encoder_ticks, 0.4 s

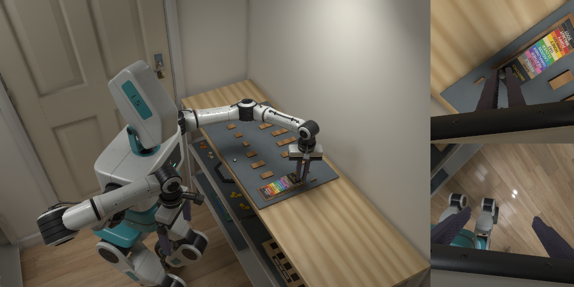R joints -10 134 46 119 -38 91 -128, 297 -224 249, 0 0 -100, 0 -100 0, 128. L joints 88 41 -76 65 83 -101 -46, 576 330 61, 0 0 -100, -93 -36 0, 15. Torso joints 244. Base. Camera 726 -838 1308, -31 67 -68, 92 39 -3
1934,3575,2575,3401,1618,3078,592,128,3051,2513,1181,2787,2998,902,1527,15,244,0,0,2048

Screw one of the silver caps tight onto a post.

1934,3575,2575,3400,1618,3078,592,128,3052,2512,1180,2784,2998,901,903,0,244,0,0,2048
